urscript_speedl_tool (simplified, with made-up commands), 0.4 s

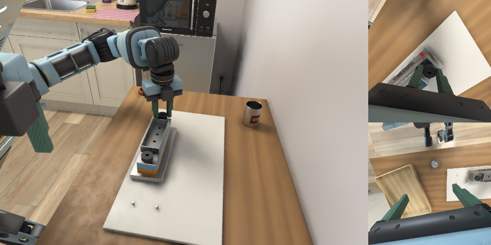R -169 210 163, 0 100 0, 0 0 100, 110. L -46 438 621, 0 100 0, 90 0 44, 34. Base. Camera 529, 3 60 80, 100 -5 0

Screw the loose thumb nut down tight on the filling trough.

right: speedl(in_tool([0.000, 0.000, 0.000, 0.00, 0.00, 0.00]), a=5)
right: rq_move(0)
left: speedl(in_tool([0.000, 0.001, -0.001, 0.01, 0.00, 1.68]), a=5)
left: rq_move(202)
set_base([0.000, 0.000, 0.000])
